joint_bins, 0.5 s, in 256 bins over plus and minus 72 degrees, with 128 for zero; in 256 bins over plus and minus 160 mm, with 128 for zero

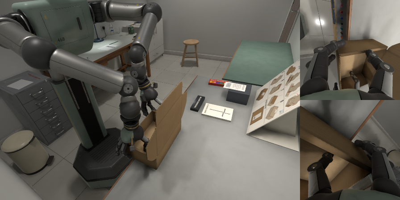R joints 86 5 -125 52 -63 17 -88, 617 -126 805, -5 -6 -100, -64 -76 8, 103, tips 0 -51 146, 23 20 147, 0 70 147, -23 48 147. L joints 89 19 -115 94 -62 -23 -8, 579 91 851, 35 4 -94, 93 13 35, 102, tips 0 51 145, 23 -19 146, 0 -69 146, -23 -48 147. Torso joints 770. Base. Camera 998 -396 1388, -56 60 -58, 77 64 -9

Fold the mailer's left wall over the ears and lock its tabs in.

128 128 128 128 128 128 128 174 128 129 123 128 128 128 128 128 128 128 128 128 128 128 128 128 128 128 128 169 128 125 127 128 128 128 128 128 128 128 128 128 128 128 128 128
